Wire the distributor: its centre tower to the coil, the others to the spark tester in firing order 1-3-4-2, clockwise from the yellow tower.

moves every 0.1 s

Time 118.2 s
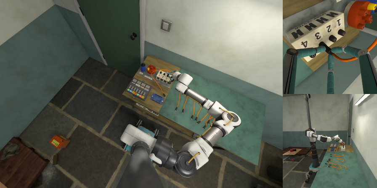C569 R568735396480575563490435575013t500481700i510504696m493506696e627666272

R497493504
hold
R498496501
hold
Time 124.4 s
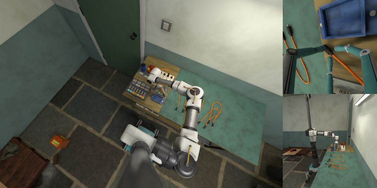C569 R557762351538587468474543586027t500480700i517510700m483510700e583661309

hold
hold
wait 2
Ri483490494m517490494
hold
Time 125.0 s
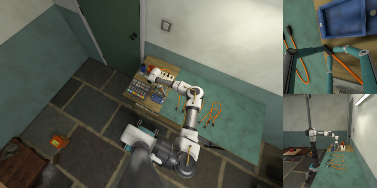C569 R557762351538587468474543586015t500480700i510505697m490505697e583661309

Ri484490493m517490493
Rt500501500i483492493m518493493
Ri483494493m518495493
hold
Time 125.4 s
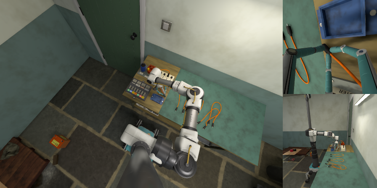C569 R557762351538587468474543586013t500479700i509501696m492501696e583661309

Rt500503499i482497493
hold
hold
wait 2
R499495499503501500500
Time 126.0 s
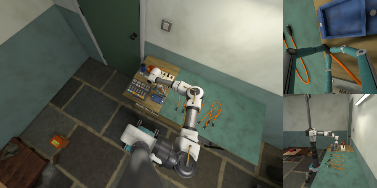C569 R557762351538587468474543586013t500479700i509501696m492501696e583661309

R499489499506502502500e513488496
R499478499511504503500e524478491
R499469499516505505500e535472485
R495460503520506507500e539469481
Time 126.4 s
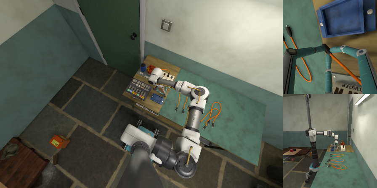C569 R557757351535590476475534591013t500479700i509501696m492501696e589655306

R491455507522507508500e536467480
R485451513523507508500
R481449518523507508500
R478449521523507508500
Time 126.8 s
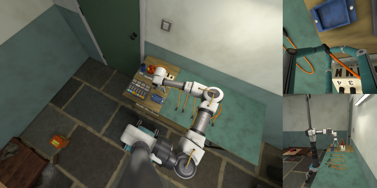C569 R553743357526596497480508598013t500479700i509501696m492501696e599645301

R477451524523508508500
R474457527523508508500
R472463531524507508500
R468472536524507508500
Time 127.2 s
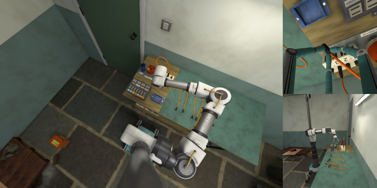C569 R545729367519596520489482598013t500479700i509501696m492501696e603640298

R466479539524507508500
R464484541524507507500e487507510
R463486543524507507500
R464487544524507507500
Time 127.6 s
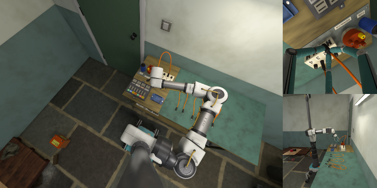C569 R535723379514590540498460591013t500479700i509501696m492501696e599642301

R466489545522507507500
R471491547519505507500
R477493550515504505500e478515513
R485495554510502503500e476511513
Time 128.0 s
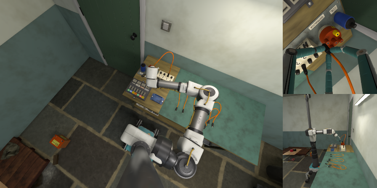C569 R525720395511580559508440580013t500479700i509501696m492501696e593648305

R492497557e473507513
R497499556e470507514
R499503551e470509513
R499509539e475510510
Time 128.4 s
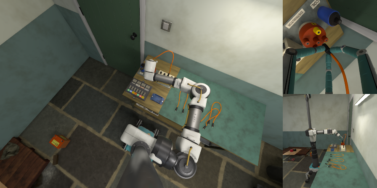C569 R523719415511577563510436576013t500479700i509501696m492501696e583650309

R500514528e482515507
R500514517e489514504
R500512510e492510503
Re495506502
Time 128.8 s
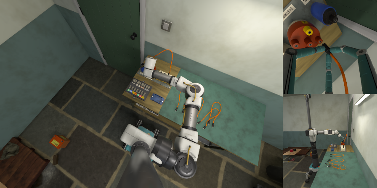C569 R523722422511577563510436576013t500479700i509501696m492501696e578653311

hold
hold
hold
hold
R499503500499500498500
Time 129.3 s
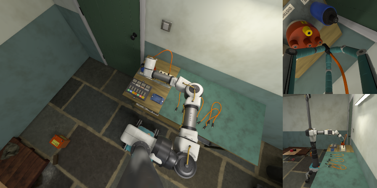C569 R523724423511576564510435576013t500479700i509501696m492501696e578654311

R499506500498500497500
R499509500498500497500
R499508499
R499506499
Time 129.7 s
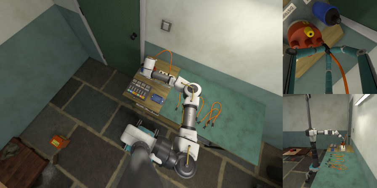C569 R524727423513577562509437577013t500479700i509501696m492501696e576655312

R499502499500500499500
hold
hold
hold
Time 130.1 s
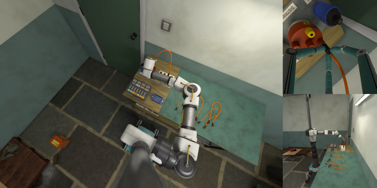C569 R524727424513577562508436577013t500479700i509502696m492501696e576655312

R499506498
R499511497
R499516496
R499519495
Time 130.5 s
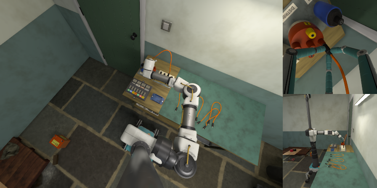C569 R524729424513577563508436576012t500481699i508503696m491502697e576657312

R499517496
Ri484492494m519492493
R498513499i484491494m519492493
hold
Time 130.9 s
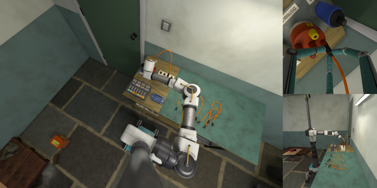C569 R524730424513576564508435576015t500481699i506508696m489506697e576658313

hold
hold
R495514498
R493516497
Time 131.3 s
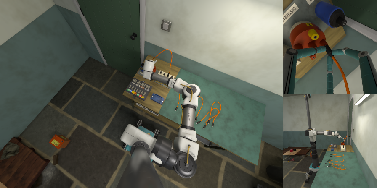C569 R524730424514576564508435576016t500481699i506509696m488507697e576658313

hold
hold
hold
R497512498
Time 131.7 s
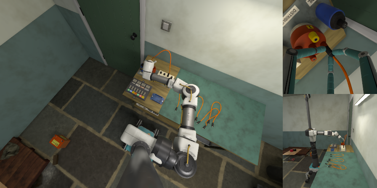C569 R523731424514576564508435576017t500481699i506510696m489509697e575659313

R497511499e499501500
R498510500
R499507501
R500504502
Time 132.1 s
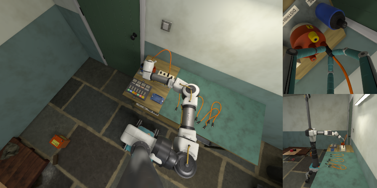C569 R523731424514576564508435576017t500481699i506509696m489509697e575658314

R501499503
R501493504
R501491503
hold
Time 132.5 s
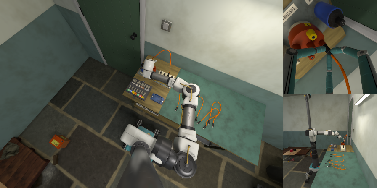C569 R524730424513577563508436576012t500481699i508504696m490503697e575657313

R499495500
Rt500503500i483497494m518497494
Rt500503499
hold
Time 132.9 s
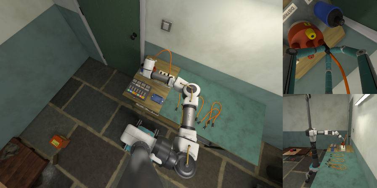C569 R524729423513577562508437577013t500479700i508502696m491501697e575656312

Rt500501500i510509504m491510503
Rt500497500i515513504m486514503
Rt500496500i517514504m484516503
Ri508505501m492505501
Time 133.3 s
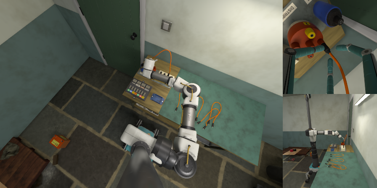C569 R524728424513577562508436577040t500476700i523514701m477515700e576656312

Rt500499500i500499499m500499500
Rt500501500i497497499
Rm503498499
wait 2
R499499497
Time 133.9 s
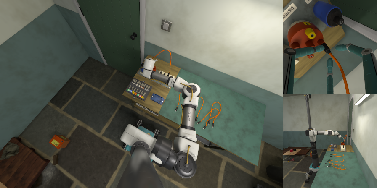C569 R524729424513577562508436577035t500477700i521512700m480512699e576656312

R498498494
R498495489
R497492484
R496486479e514488495
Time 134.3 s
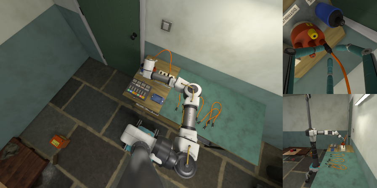C569 R523728421513577562508436577035t500477700i521512700m480512699e577655311

R496480475
R495473475
R495470476
R496471481
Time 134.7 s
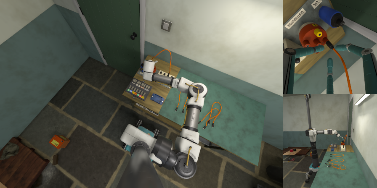C569 R522720414513577563508436577035t500477700i521512700m480512699e582650310

R497477486
R498485492
hold
hold
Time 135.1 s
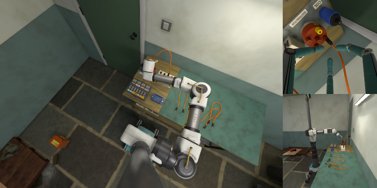C569 R522715410513577563508436577035t500477700i521512700m480512699e584646309

hold
R501499492497500501500t500503500i497499500m502498500
R503498483495501502500t500503499i495498499m503498499e508492496
R508498469490501503500t500513496i483491494m516491495
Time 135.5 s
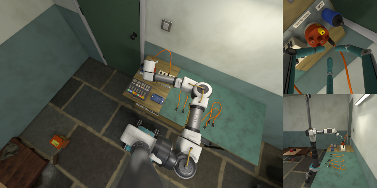C569 R523715407512579560509439579028t500480699i517510699m482510699e585646308

R513497456486502504500t500501500i499499500m501500500
R517498446482503505500t500508498i490494497m510494497
R522499441480503506500t500495502i507504503m493503503
R527502442479504506500e534493480
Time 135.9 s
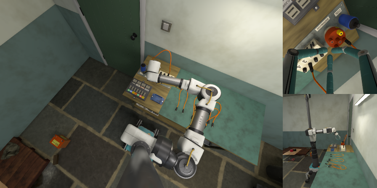C569 R528716390509589544515455588016t500484698i512507698m488507698e594644304

R534506445479504506500
R541512450478504506500t500498501
R546515455478503506500
R549518457478503506500e533506475
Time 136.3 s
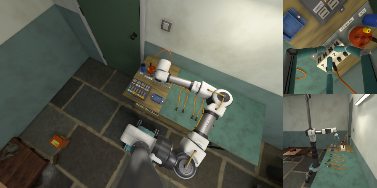C569 R541720373504597522521477595026t500481700i516510699m483509699e605642296

R550520459478503506500
R551520459478504506500
R552521459478504506500
R552521459479504506500
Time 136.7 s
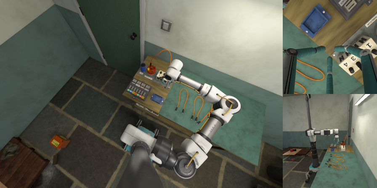C569 R557727358497600499525502597026t500481700i516510699m483509699e615645288

R552521459479504506500e523512476
R552521459479504506500
R552521459478503506500
R551522458478503506500
